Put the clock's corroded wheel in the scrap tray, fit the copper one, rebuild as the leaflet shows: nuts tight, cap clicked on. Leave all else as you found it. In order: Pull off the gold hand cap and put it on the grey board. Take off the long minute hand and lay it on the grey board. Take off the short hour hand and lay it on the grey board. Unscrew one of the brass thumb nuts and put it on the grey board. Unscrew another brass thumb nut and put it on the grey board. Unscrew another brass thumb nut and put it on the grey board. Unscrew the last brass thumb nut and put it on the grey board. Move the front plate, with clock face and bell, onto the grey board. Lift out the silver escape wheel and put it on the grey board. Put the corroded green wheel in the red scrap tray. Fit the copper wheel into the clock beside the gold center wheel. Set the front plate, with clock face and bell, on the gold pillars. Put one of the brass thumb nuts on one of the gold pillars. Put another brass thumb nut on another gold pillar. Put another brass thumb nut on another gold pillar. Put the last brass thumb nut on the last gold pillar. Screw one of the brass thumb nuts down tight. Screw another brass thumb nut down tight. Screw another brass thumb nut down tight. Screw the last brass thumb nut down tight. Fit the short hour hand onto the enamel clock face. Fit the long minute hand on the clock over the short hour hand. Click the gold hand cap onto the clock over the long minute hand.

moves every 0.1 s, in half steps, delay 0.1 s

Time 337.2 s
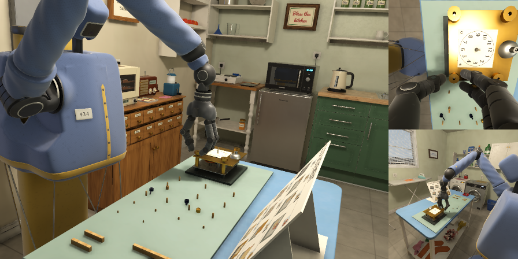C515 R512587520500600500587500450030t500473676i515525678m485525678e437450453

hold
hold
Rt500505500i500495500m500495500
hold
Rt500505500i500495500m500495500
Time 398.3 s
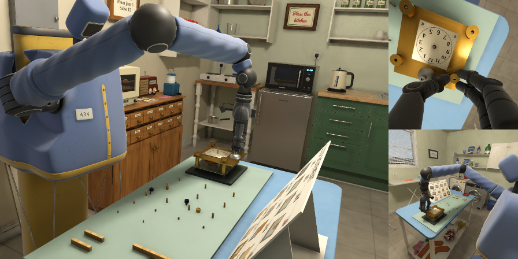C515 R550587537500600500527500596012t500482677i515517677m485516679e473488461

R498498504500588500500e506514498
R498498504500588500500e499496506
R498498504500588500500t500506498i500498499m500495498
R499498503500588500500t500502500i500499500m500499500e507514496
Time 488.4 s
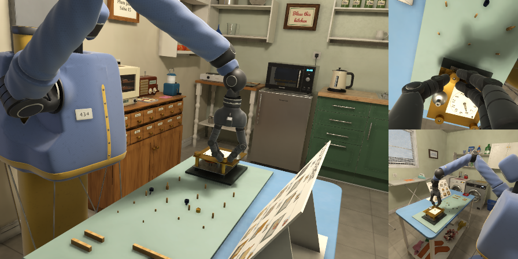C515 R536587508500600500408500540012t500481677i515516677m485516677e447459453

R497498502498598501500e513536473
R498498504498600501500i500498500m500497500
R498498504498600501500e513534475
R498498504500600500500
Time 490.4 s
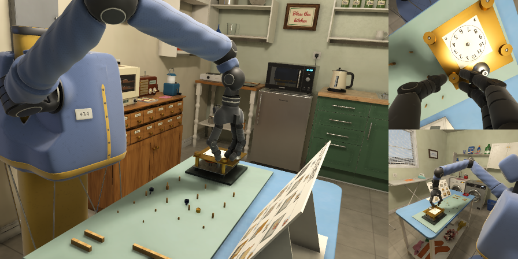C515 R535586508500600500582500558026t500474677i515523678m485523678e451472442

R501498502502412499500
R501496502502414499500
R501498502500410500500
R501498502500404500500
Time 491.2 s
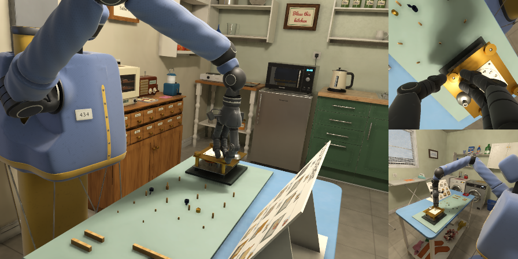C515 R536586508499600500448500585027t500474677i515524678m485524678e447460452

R499496503500398500500e491468534
R500498504502398499500
R500498504502396499500e492470536
R499498503500396500500
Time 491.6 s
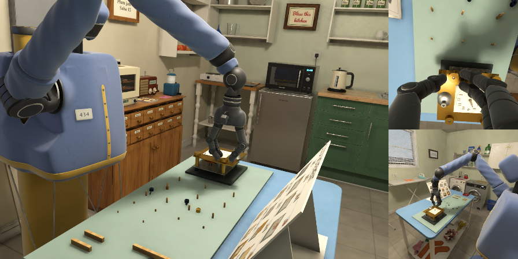C515 R536586508500600500403500525027t500474677i515524678m485524678e445453460

R498496504500396500500e492470543
R498498504502398499500
R498498504503396501500e492474543
R499498503500396500500
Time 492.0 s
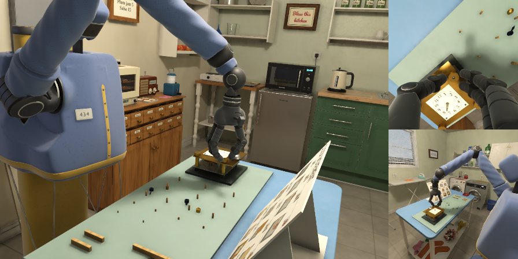C515 R536586508500600500414500449027t500474677i515524678m485524678e442446470

R499496503500396500500
R498498504502398499500
R498498501502398499500e493478545
R497498502502394499500
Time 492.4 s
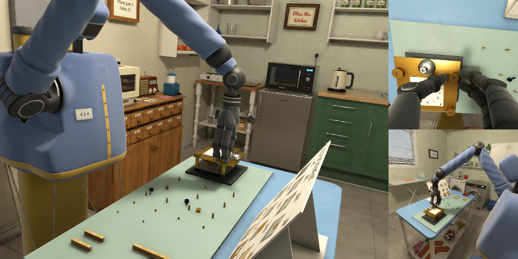C515 R536586508500600499475499403027t500474677i515524678m485524678e440440480

R498498504502392499500
R497500502500392500500e498486553
R498500501500390500500t500505500i500495500m500495500
R498502501501392502500e500490557
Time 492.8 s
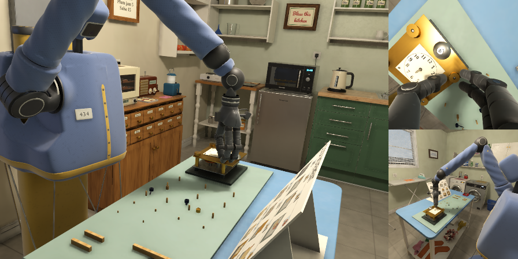C515 R535587508501600499553499415027t500474677i515524678m485524678e438436492

R498502501503402501500t500505500
R499500503502442499500t500505500i500495500m500495500
Rt500505500i500495500m500495500
R498500501500498500500t500505500m500501500
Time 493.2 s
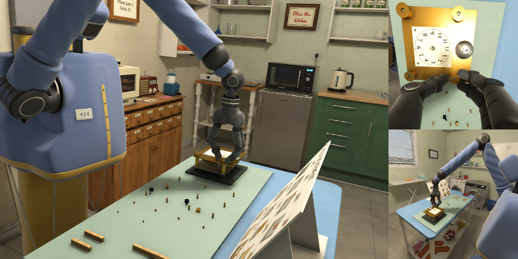C515 R535587508501600500590499457017t500480676i515519678m485519678e438434499

Rt500501499i500499499m500499499
Rt500504498i500497499m500497499
R499500503500510500500t500507497i500495498m500493498
R499498503500548500500t500505498i500496499m500495499e508512460
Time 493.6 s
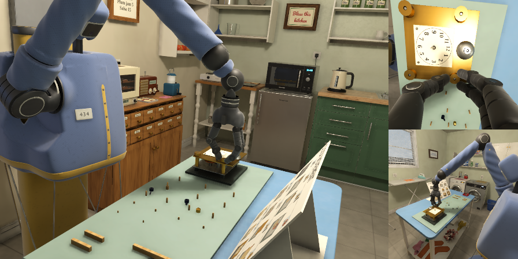C515 R535587508501600500591500458014t500481676i515517678m485518678e438435499

R501498502498586501500
R501498502498602501500
R499498503497606499500t500506498i500496498m500495498
R499498503497606499500t500507497i500495498
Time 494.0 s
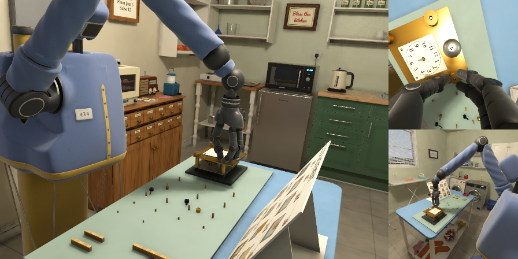C515 R535587509500600500557500418013t500482676i515516678m485517678e439437489

R501498502498606501500
R501498502498604501500
R498498501497604499500e513526454
R499498503497604499500
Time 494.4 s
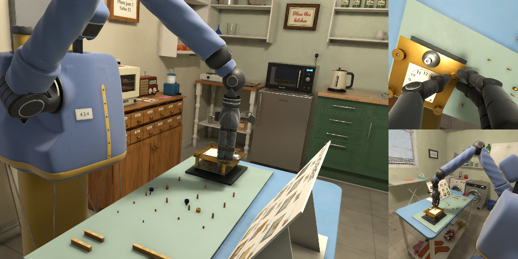C515 R536587509500600500481500402012t500482676i515516677m485516677e441442477

R499498503498604501500
R500498500500606500500e514534455
R500498500500604500500
R498498501498604501500
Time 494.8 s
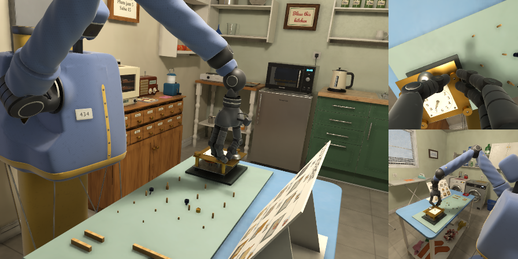C515 R536587508500600500412500453011t500482676i515515677m485515677e443450464

R498498501498604501500
R498500501498604501500t500505499i500499500m500501501e516534466
R497500502498602501500
R497500502498602501500
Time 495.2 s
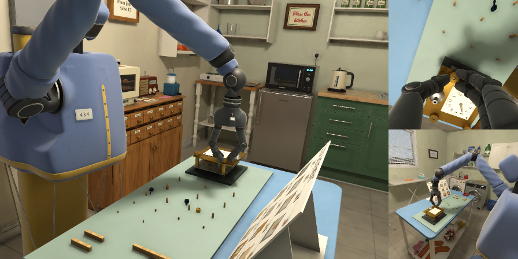C515 R536587508500600501402500519010t500482676i515515677m485515677e445455457

R498502501498600501500m500499499e517538468
R497500502498600501500i500500499
R498500504498600501500m500498499
R498500504498598501500e515536474
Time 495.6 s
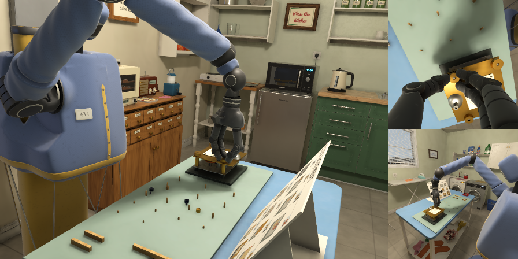C515 R536587507500600501442499582011t500482676i515515677m485516677e448462450

R498500504498598501500
R497500507500600500500i500499501e514536477
R499500506500600500500
R498500504500600500500i500499500e513534480
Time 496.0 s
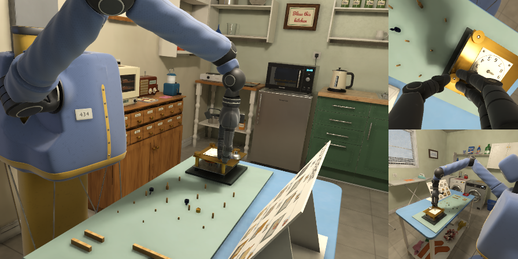C515 R535587507500600501522499597010t500483676i515515677m485516677e450471442

R499500506498600501500
R500500507498600501500i500498500m500497500
R500502504500598500500i500499500e511534484
R500504504499598498500
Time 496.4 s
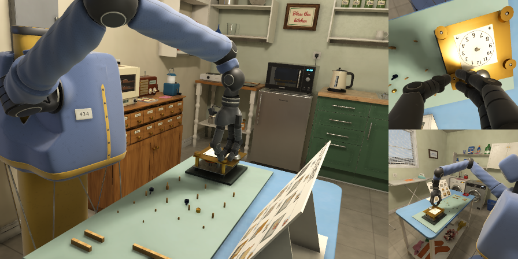C515 R535587508500600500583500556007t500484676i515513677m485514677e452477439

R499502506499592498500t500503499
R500502504500560500500m500498499
R500502504500524500500
hold
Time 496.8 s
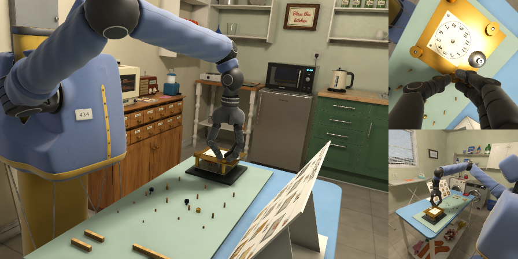C515 R535587508501600501600499507007t500485675i515513677m485515678e453482437

hold
R501500502500492500500t500504499i500499500m500497499e498486508
R501500502500482500500t500501499i500501500m500499499e492468517
R499498503500454500500t500495501i500506501m500505500e487456525
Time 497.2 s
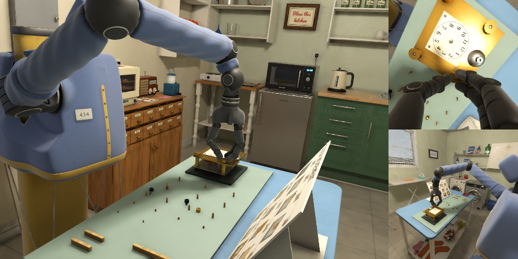C515 R535587508500600501600500508006t500485675i515513677m485514677e453478438

R499496503500426500500t500490501i500510501m500509501
R501496502500410500500t500490501i500510501m500510501e489468521
R501498502500404500500t500493501m500506501
R501498502500400500500e491470520
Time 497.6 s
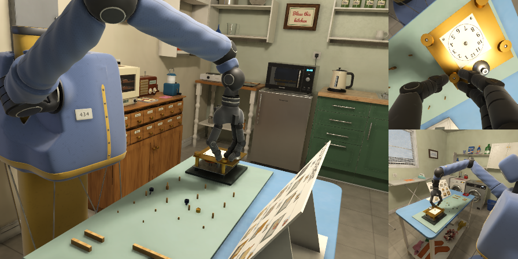C515 R535586508500600500586500551022t500477676i515521678m485521678e451472442

R501498502502400499500
R501500502502400499500t500505500i500495500m500495500e492472521
R501502502500400500500i500495500
R500502504500408500500t500505500i500495500m500495500
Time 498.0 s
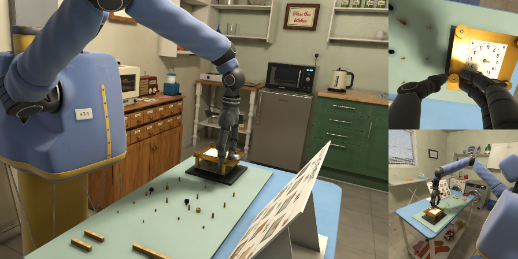C515 R536587507500600501518499598023t500477677i515522678m485522678e448463449

R500500504500476500500t500505500i500495500m500495500e500498504
R498498501500552500500t500501500i500495500m500495500
R498500501500590500500i500495500m500495500e509532473
R498500504500600500500i500495500m500499500
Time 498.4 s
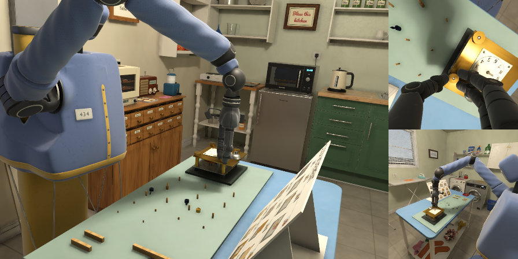C515 R535587508500600500508500600016t500479677i515517678m485517678e448464448

R498498504497600499500t500504499i500499500m500497499
R499498503497600499500t500511497i500495498m500493497e512534478
R499500503500600500500t500517494i500492496m500487495
R499500503500600500500t500516493i500491496m500486494e512532481
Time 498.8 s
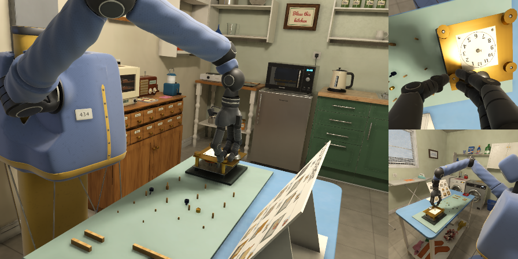C515 R535587508500600500574500567012t500481677i515513678m485517679e450471443

R499502503500598500500t500511496i500493498m500491497
R499504503498570501500t500504498i500495498
R498504501498528501500t500504499i500495498
Rt500505498i500494497m500492497
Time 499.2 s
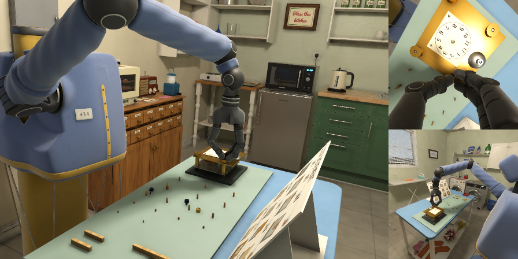C515 R535587508501600501600499508000t500490673i515511677m485513677e452476439

hold
R498504501500500500500t500506497i500493497m500491496
Rt500503499i500496498m500494498
Rt500494501i500505500m500503499
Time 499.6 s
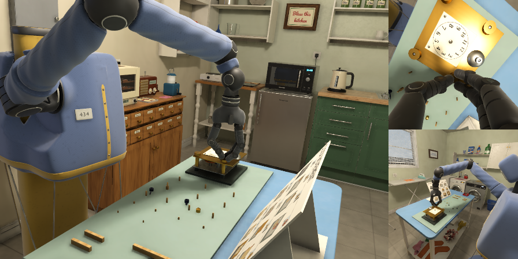C515 R535587508500600501600500505000t500490673i515511677m485513677e452477439

Rt500485503i500513501m500511501
Rt500483504i500515502m500513501
Rt500481505m500511502
Rt500488503i500505501
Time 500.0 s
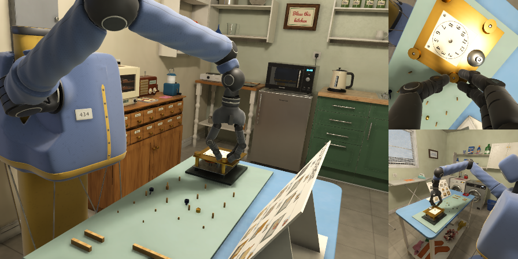C515 R535587508500600501600500505027t500475677i515524678m485524678e452477439

Rt500497500m500502500
Rt500501500
R499488503t500503499e495482510
R499476503e484458524
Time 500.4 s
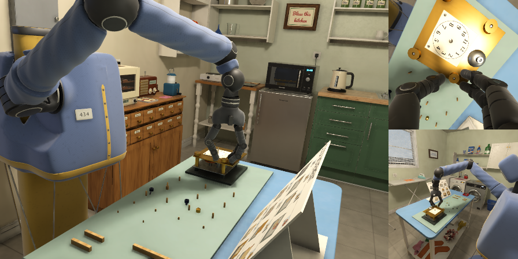C515 R535587508500600501600500505032t500472677i515525678m485526678e452477439

R498468504e483460522
R498468504e490478511
R500476500e495490503
R501484502
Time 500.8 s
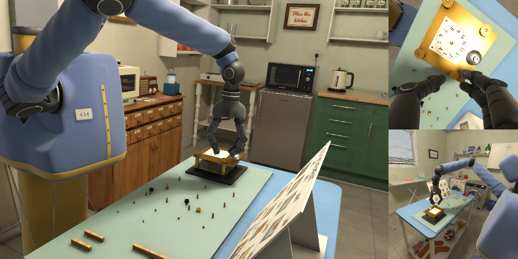C515 R535581508501600500600499505030t500473677i515525678m485526678e449469443

hold
R499496503
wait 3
Rt500495502i500506502m500505502
Rt500479506i500523505m500523505
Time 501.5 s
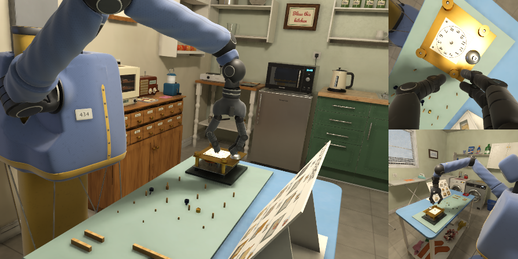C515 R535580508500600501600500505030t500473677i515525678m485526678e448468443

Rt500456505i500546504m500546504
Rt500448500i500551500m500551500
Rt500455495i500544495m500544495
Rt500475494i500525494
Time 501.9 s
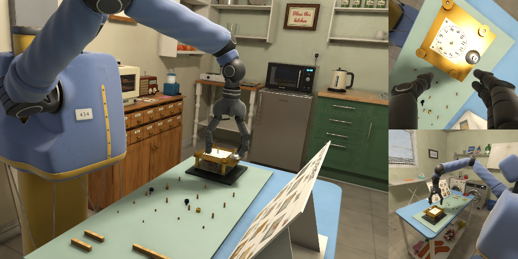C515 R535580508500600500600500505109t500434683i515565684m485565684e448468443

Rt500488496
Rt500496498
Rt500500499i500500499m500499499
R498490501500498500500t500510500i500490500m500490500
